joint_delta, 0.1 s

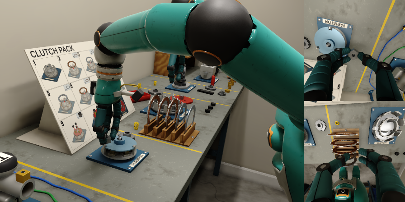R joints 140 62 -80 96 115 -98 159, 496 -116 183, 0 0 -100, -4 -100 0, 20, tips 0 -19 145, 12 18 146, -12 18 147. L joints 149 69 -118 90 -61 77 134, 566 239 92, 1 -1 -100, -8 100 -1, 15, tips 0 16 144, 12 -17 146, -12 -16 145. Torso joints 341. Base. Camera 277 854 406, 27 -91 -30, -95 -31 10

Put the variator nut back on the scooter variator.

R500500500500500500500499t500500500i500500500m500500500 L508449510500517495622485t500481491i500517493m500514495 B500500500
